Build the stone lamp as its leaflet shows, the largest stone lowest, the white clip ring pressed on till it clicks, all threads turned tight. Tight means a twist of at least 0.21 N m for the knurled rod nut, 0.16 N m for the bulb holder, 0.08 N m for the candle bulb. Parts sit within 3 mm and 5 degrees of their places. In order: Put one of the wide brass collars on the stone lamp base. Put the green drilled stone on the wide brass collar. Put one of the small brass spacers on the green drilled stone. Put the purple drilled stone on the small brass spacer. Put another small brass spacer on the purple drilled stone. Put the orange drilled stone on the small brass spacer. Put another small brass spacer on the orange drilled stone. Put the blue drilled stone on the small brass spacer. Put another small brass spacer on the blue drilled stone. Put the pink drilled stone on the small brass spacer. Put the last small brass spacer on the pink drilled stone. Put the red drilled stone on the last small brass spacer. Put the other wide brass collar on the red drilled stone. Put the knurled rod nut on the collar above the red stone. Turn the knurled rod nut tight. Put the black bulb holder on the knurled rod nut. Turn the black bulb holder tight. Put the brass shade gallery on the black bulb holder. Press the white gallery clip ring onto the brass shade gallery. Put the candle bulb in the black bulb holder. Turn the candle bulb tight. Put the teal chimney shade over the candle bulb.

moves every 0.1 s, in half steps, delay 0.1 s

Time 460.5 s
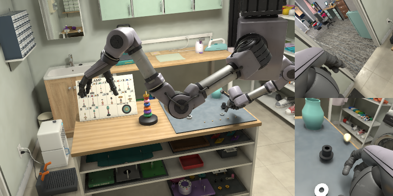C524 R619710649470593522567504574023t516520608i523572609m505544575r489540566l473538560e682627590 L447590475500600500598500478096t515512623i526395624m505394625r484394622l460398603e516607472

hold
hold
hold
hold
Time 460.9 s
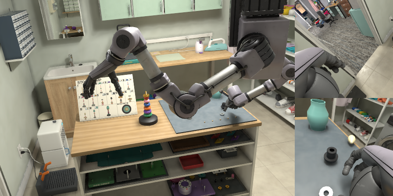C524 R618710650469593521566504575023t516520608i523572609m505544575r489540566l473538560e683626595 L450590473500600500598500480096t515512623i526395624m505394625r484394622l460398603e521606471

hold
R498502501
R491512504
R481524511500502500500
R474536515
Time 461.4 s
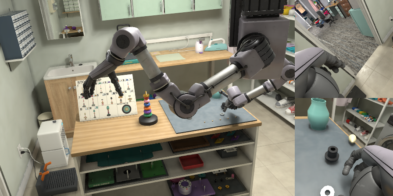C524 R617711651469593521566504575023t516520608i523572609m505544575r489540566l473538560e682627595 L450590473500600500598500480096t515512623i526395624m505394625r484394622l460398603e520606471

R472542515500502500500
R482540508
R493534503t500502500i500499500
R498522501t500505500i500495500
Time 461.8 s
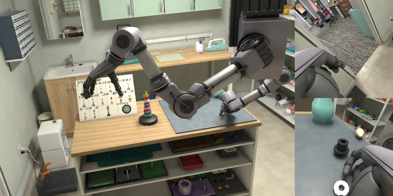C524 R612720654469593522567504574023t516520608i523572609m505544575r489540566l473538560e675634598 L450590473500600500598500480096t515512623i526395624m505394625r484394622l460398603e520606471

R498512501
Ri500495500
Rt500497500i500495500
Ri500495500
Rt500499500i500499500
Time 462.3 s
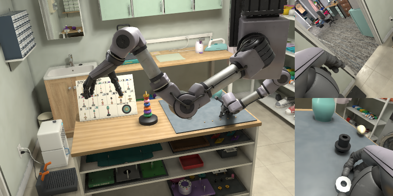C524 R612722654469593522567504574016t516524608i523566609m505544575r489540566l473538560e674636598 L450590473500600500598500480096t515512623i526395624m505394625r484394622l460398603e520606471

Rt500504500i500499499m500500498r500500498l500500498
Rt500506499i500498498m500500497r500500497
R502500499l500500497
Rt501505499i500495499m500500497r500500497
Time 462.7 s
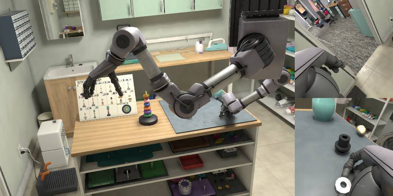C524 R612722654469593522567504574016t515524608i523565609m505544573r489540565l473538558e674636598 L450590473500600500598500480096t515512623i526395624m505394625r484394622l460398603e520606471

Rm500500497r500500497l500500498
Rt501504499m500500497l500500498
Ri500494498m500500497r500500497l500500498
Rm500500497l500500498
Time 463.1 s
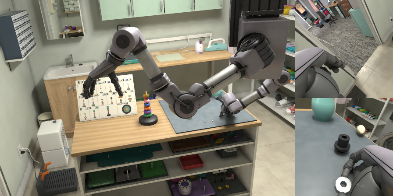C524 R612722654469593522567504574014t515525608i522564610m505544569r489540561l473538555e674635598 L450590473500600500598500480096t515512623i526395624m505394625r484394622l460398603e520606471

R500488500
R499466498m500500497r500501497l500501498
R485450501500494500500
R460444503500484500500
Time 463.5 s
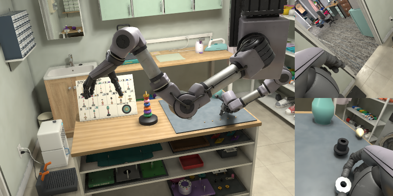C524 R612717654469593522566504575014t515525608i522564610m505544565r488541558l473538553e675634598 L450590473500600500598500480096t515512623i526395624m505394625r484394622l460398603e520606471

R429446509500474500500t501504499m500501498r500501499l500501498
R403448510500464500500
R386450511500456500500
R380450512500454500500
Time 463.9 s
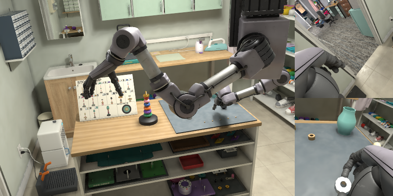C524 R595706655466593514549505587015t515525609i522564610m505545563r488542556l472539551e674636599 L450590473500600500598500480096t515512623i526395624m505394625r484394622l460398603e520606471

R380450512500454500500
R380450512500452500500
R380448512501452502500
R380448512501454502500
